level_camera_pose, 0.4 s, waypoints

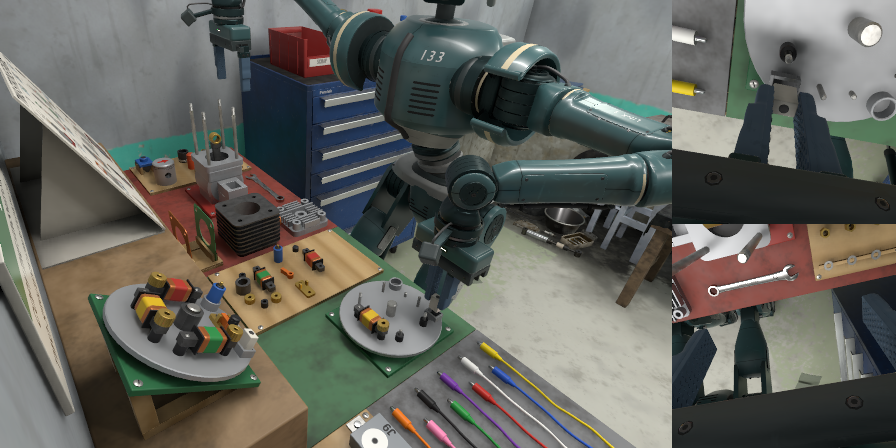R -227 266 1013, 0 100 0, -62 0 79, 110. L 191 462 512, -3 100 0, -62 -1 79, 17. Base. Camera 525, 3 54 84, 100 -5 0
R443566503500600500438500579110 L548616378497600500438499579017 B500500500

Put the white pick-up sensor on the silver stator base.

L548617378484599501439489579000
